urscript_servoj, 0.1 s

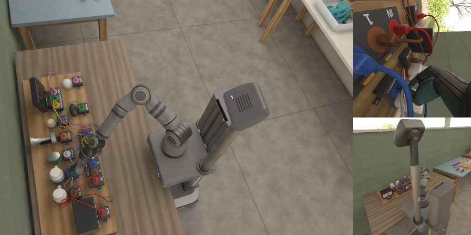R joints 60 62 59 107 32 -5 -154, 593 -18 74, 64 -24 -73, 35 94 0, 3, tips 12 29 104, 16 51 105, 6 37 53. Torso joints 578. Base. Camera 480 496 1556, -30 -39 -87, -93 32 17
servoj([1.0421, 1.0871, 1.0341, 1.8718, 0.5642, -0.0816, -2.6929])
rq_move(247)
set_thumb([0.012, 0.029, 0.104])
set_index([0.016, 0.051, 0.105])
set_middle([0.006, 0.037, 0.053])
set_torso([0.578])
set_base([0.000, 0.000, 0.0000])

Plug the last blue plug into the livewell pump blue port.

servoj([0.9662, 1.0201, 0.9426, 1.8250, 0.6287, 0.0105, -2.6405])
rq_move(255)
set_thumb([0.014, 0.044, 0.098])
set_index([0.016, 0.035, 0.099])
